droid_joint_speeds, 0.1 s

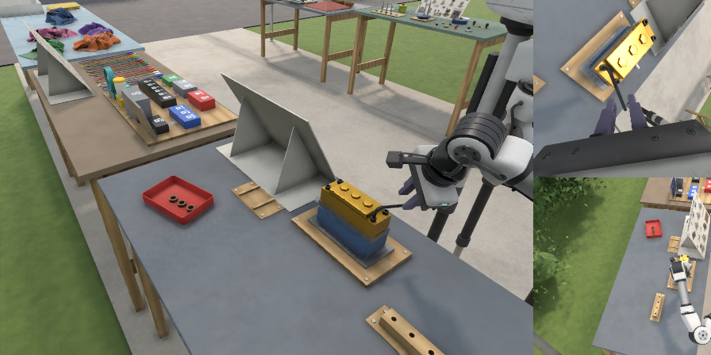R joints -64 82 66 130 60 93 -41, 547 -75 183, -20 -44 -88, -45 -75 48, 22. Torso joints 608. Base. Camera 1115 218 639, -48 -66 -58, -81 58 0

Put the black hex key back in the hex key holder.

[-0.34, -0.76, 0.10, -0.45, -0.40, -0.13, 0.42, 0.80, 0.001, 0.000, 0.000, 0.00]
